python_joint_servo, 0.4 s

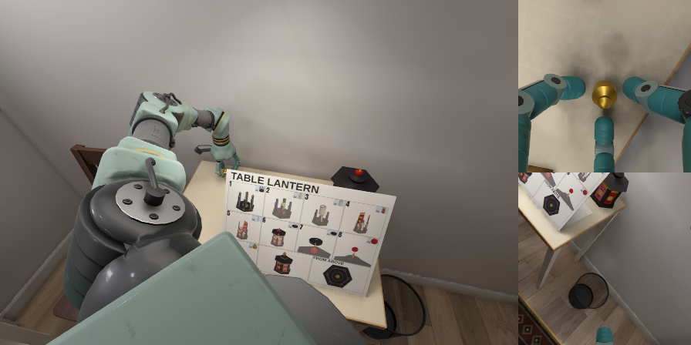R joints 16 61 17 128 -97 96 -142, 380 -260 418, 34 78 -52, 92 -39 2, 142, tips 0 -82 147, 71 41 147, -71 41 147. L joints 55 70 -94 52 -92 62 51, 368 667 22, 1 1 -100, 1 100 1, 36, tips 0 26 146, 23 -13 146, -23 -13 146. Torso joints 480. Base. Head 52 47. Camera 73 64 715, 41 54 -73, 79 -61 0
right.servo_j([0.287, 1.066, 0.297, 2.231, -1.695, 1.679, -2.480])
right.gripper.move(0.142)
right.move_thumb(0.000, -0.082, 0.147)
right.move_index(0.071, 0.041, 0.147)
right.move_middle(-0.071, 0.041, 0.147)
left.servo_j([0.957, 1.227, -1.634, 0.913, -1.610, 1.090, 0.882])
left.gripper.move(0.036)
left.move_thumb(0.000, 0.026, 0.146)
left.move_index(0.023, -0.013, 0.146)
left.move_middle(-0.023, -0.013, 0.146)
torso.move(0.480)
base.move(0.000, 0.000, 0.000)
head.move(0.913, 0.821)

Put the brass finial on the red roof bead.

left.servo_j([0.942, 1.213, -1.630, 0.894, -1.599, 1.077, 0.877])
left.gripper.move(0.024)
left.move_thumb(0.000, 0.019, 0.146)
left.move_index(0.017, -0.010, 0.146)
left.move_middle(-0.017, -0.010, 0.146)
